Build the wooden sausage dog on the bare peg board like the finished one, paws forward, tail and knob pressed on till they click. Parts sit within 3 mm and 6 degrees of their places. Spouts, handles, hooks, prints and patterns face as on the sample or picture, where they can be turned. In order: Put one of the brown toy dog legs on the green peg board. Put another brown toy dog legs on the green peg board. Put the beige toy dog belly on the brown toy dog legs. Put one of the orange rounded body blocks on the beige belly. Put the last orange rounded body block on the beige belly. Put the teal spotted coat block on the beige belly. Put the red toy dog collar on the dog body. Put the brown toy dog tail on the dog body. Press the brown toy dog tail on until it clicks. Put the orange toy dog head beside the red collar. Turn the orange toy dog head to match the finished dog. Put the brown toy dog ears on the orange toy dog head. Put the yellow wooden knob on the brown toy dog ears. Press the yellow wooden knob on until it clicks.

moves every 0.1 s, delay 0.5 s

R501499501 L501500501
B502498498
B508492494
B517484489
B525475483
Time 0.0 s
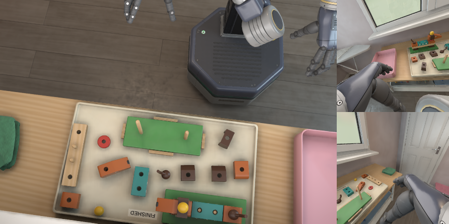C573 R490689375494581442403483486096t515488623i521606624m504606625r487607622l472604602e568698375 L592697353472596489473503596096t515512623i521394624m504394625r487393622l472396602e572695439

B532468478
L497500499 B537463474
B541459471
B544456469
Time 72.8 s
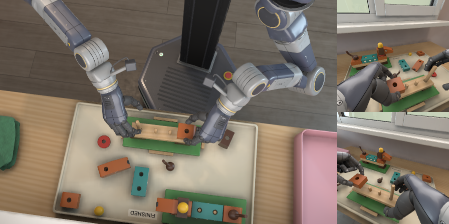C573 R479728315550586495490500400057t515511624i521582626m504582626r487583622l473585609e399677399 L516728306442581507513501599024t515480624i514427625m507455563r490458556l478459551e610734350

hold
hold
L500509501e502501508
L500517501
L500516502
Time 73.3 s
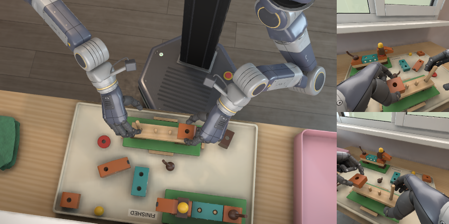C573 R479728315550586495490500400057t515511624i521582626m504582626r487583622l473585609e399677399 L516728306442581507513501599024t515480624i514427625m507455563r490458556l478459551e610734351

L500512502t501484497i503517496r500499500
L500507501t500494499i501506499r500499500
L501504500t500501500i500499500r500501500
Lt500502500i499498500r500501500
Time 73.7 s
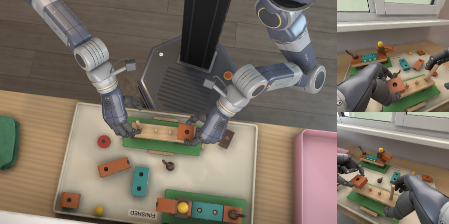C573 R479728315550586495490500400057t515511624i521582626m504582626r487583622l473585609e399677399 L516732306442581507513501599024t515480624i514427625m507455563r490458556l478459551e611735354

Lt500503500i499497500
L500499501t500504500i500496500
Lt500507500i500493500m500501505r500500503l500501504
Lt500505500m500502507r500501503l500501503
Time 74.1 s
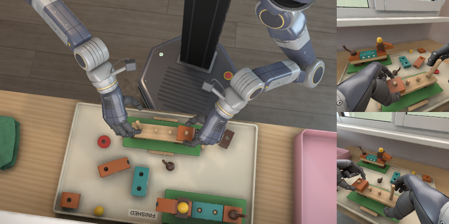C573 R479728315550586495490500400057t515511624i521582626m504582626r487583622l473585609e399677399 L516736306442581507514501599026t515481624i515426625m507455563r490457556l478459551e611736358

Lm500501508r500501507l501502506
Li501499500m500500506r500501505l500500503
Ri500501500m500499499 Lm500500505l500500503
Rt500494501i499508501m500485494r500492498l500498500 Lr500500502l500500502
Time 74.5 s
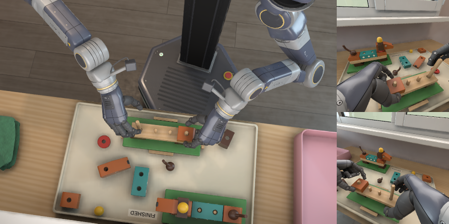C573 R479728315550586495490500400057t515511624i521582626m504582626r487583622l473585609e399677399 L516736306442581507514501599033t515486624i514421625m507455563r490458557l478459552e611736358

Rt500486501i497516500m501468476r500476488l503481498 Lr500500502
Rt500480499i495520498m502465459r502460466l506459482
Rt500483498i496515497m501477458r503467452l506458461 Lr500500502l501500501
Rm501492478r502483462l504476457
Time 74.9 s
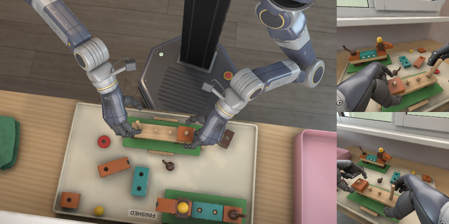C573 R479728315550586495490500400057t515511624i521583626m504582625r487583622l473585609e399677399 L516736306442581507513501599037t515489624i515418625m507456573r490459563l478460557e611736358

Ri499502499m501498492l501494472
Rm500500495l500500489
Rt500502501r500500495l500501494
R496499496t500514501i500492501 L503496501
